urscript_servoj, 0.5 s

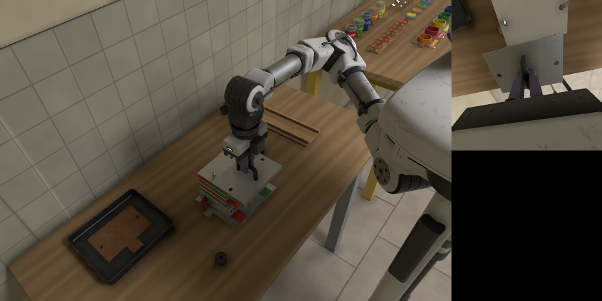R joints 27 105 -70 126 -67 98 -88, 513 225 221, 1 -1 -100, 20 -98 1, 12. Torso joints 664. Base. Camera 53 582 856, 60 -39 -70, -60 -80 -7
servoj([0.4677, 1.8245, -1.2170, 2.2050, -1.1622, 1.7031, -1.5340])
rq_move(228)
set_torso([0.664])
set_base([0.000, 0.000, 0.0000])

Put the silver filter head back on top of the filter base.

servoj([0.5123, 1.8413, -1.3116, 1.9778, -1.2472, 1.7146, -1.8234])
rq_move(254)
set_torso([0.665])
set_base([0.000, 0.000, 0.0001])
